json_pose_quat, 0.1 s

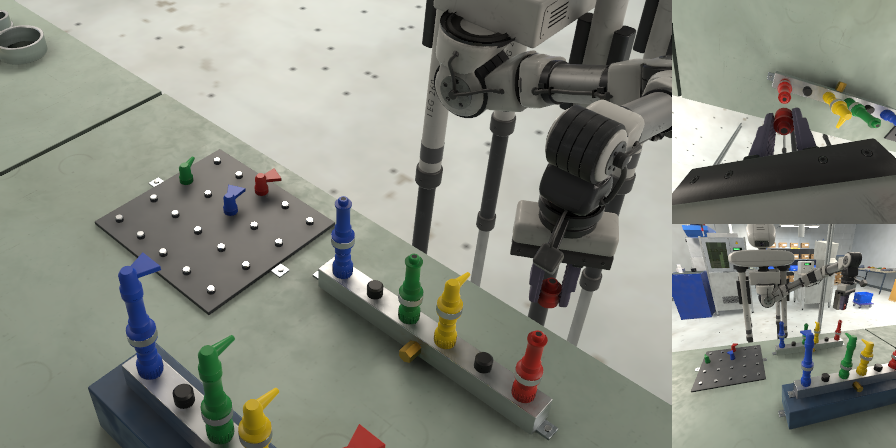R 595 371 239, -1 1 -100, 50 -87 -1, 24. Base. Camera 1262 645 966, -54 -51 -67, -69 73 0
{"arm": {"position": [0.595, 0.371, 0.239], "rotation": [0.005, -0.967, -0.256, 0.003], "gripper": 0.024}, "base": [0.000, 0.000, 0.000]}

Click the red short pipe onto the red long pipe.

{"arm": {"position": [0.595, 0.370, 0.234], "gripper": 0.001}}
